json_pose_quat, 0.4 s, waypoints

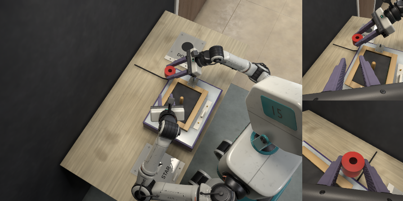R 592 -87 172, 58 55 -61, 69 -72 1, 54. L 482 68 286, 54 -55 -64, -72 -70 0, 36. Base. Camera 173 429 1377, 29 -26 -92, -73 -68 -4
{"right": {"position": [0.592, -0.087, 0.172], "rotation": [0.162, -0.832, -0.334, -0.413], "gripper": 0.054}, "left": {"position": [0.482, 0.068, 0.286], "rotation": [0.164, 0.834, -0.353, 0.390], "gripper": 0.036}, "base": [0.000, 0.000, 0.000]}

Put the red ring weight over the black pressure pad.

{"right": {"position": [0.458, -0.024, 0.197], "rotation": [0.216, -0.784, -0.431, -0.390], "gripper": 0.044}, "left": {"rotation": [0.163, 0.834, -0.353, 0.391]}}
